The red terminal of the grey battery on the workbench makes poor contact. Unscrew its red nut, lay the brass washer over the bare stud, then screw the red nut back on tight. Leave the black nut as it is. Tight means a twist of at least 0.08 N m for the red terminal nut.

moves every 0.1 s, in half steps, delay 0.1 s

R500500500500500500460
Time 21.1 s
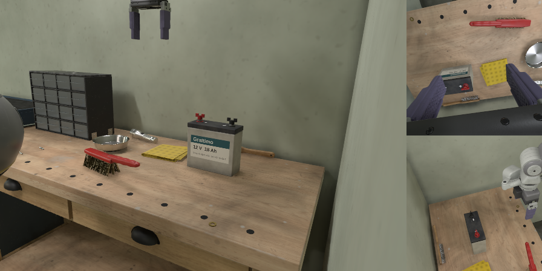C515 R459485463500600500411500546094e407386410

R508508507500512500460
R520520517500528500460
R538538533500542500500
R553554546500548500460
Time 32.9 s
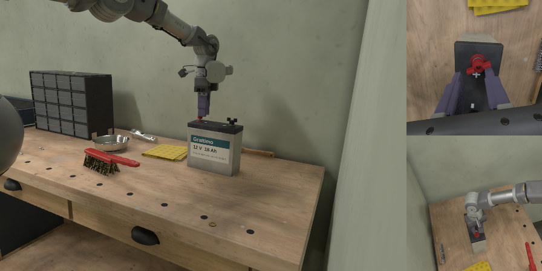C515 R500545493500600500526500597034e438462441

R447496494
R459496480
R479498469
R497498463
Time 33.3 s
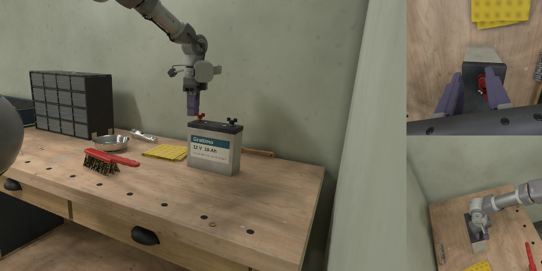C515 R491545493501600500526500597035e433449444

R520498462
R537498466
R549498476
R551498486
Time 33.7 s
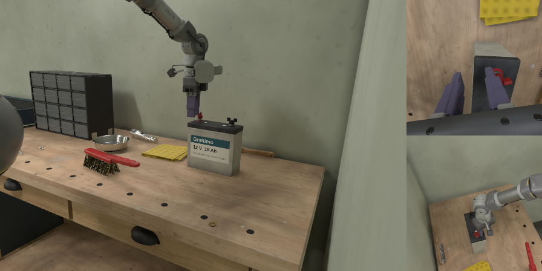C515 R492545488500600500526500597035e434445442

R536500494
R517500499
hold
hold
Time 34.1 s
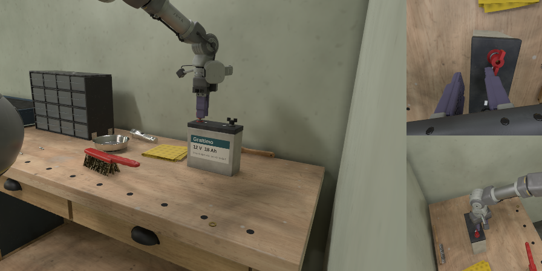C515 R500545485500600500526500597034e438451439

R513500509
R523498520
R519500530
R504500535
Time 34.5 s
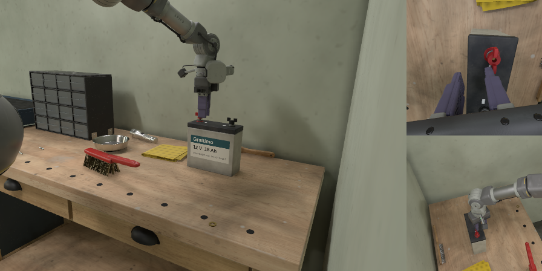C515 R502545487500600500526500597034e439456439

R482500537
R464500535
R451500526
R444498513
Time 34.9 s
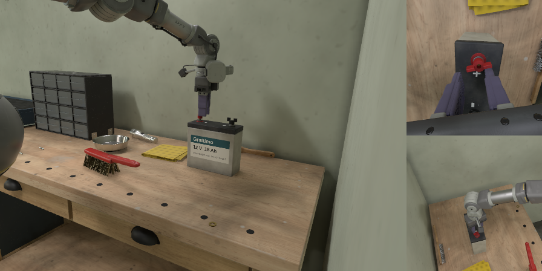C515 R500545493500600500526500597034e438462441

R447498497
R458496482
R476498469
R494498464
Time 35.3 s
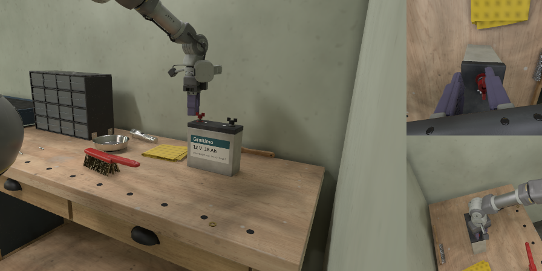C515 R492545494500600500526500597034e433449444

R515498461
R533498465
R549498474
R554498486
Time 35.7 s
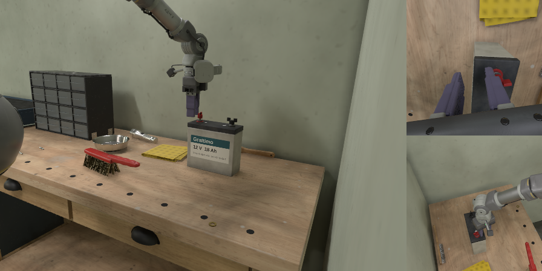C515 R492545487500600500526500597035e434445442

R552500500
R542500515
R523500528
R506500536
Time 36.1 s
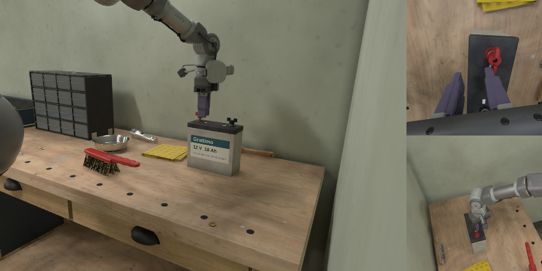C515 R502544486500600500526500597034e439455439

R483500538
R467500535
R452500528
R446498517
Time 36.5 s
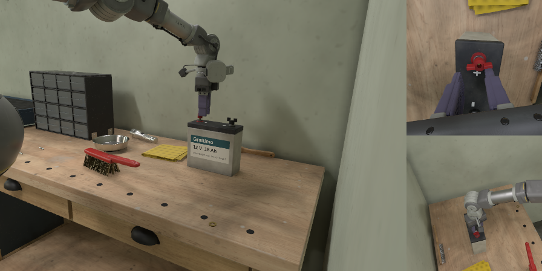C515 R501544492500600500526500597034e438462440

R445498500
R456496483
R472498471
R490498465
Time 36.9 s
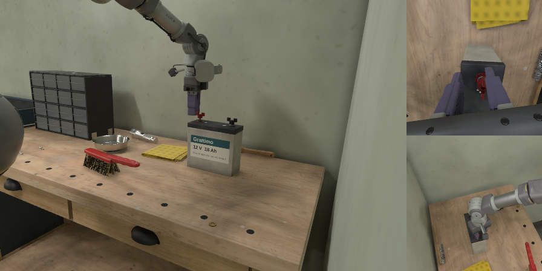C515 R491545494500600500526500597035e433449444

R511498462
R530498462
R546498471
R554498483
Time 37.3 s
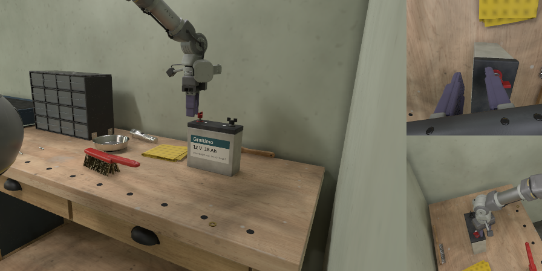C515 R492544488500600500526500597035e434444442

R554498499
R546500514
R528500526
R510502535
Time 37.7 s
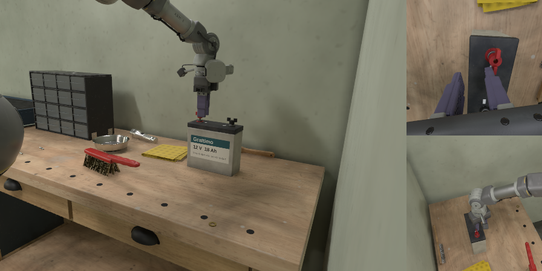C515 R501544486500600500526500597034e439454439

R487500536
R469500536
R454500529
R446500520
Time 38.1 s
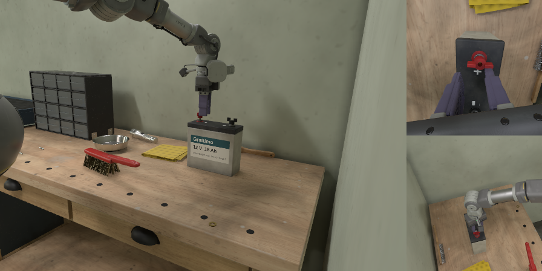C515 R501544492500600500526500597034e438462440

R445498503
R454496486
R468496473
R486498464
